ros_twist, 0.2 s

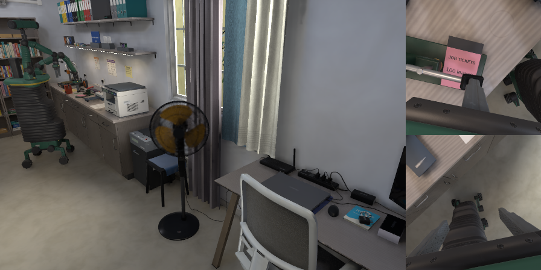R 358 -129 1206, 0 0 -100, 0 -100 0, 110. L 448 392 911, 0 1 -100, -59 -80 -1, 0. Base. Camera 1364 -3883 1740, 21 91 -37, 97 -23 0

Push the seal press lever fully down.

right_twist: {linear: {x: 0.000, y: 0.000, z: 0.000}, angular: {x: 0.00, y: 0.00, z: 0.00}}
right_gripper: {position: 0.110}
left_twist: {linear: {x: 0.010, y: 0.015, z: 0.145}, angular: {x: 0.00, y: 0.00, z: 0.00}}
left_gripper: {position: 0.000}
cmd_vel: {linear: {x: 0.000, y: 0.000}, angular: {z: 0.00}}
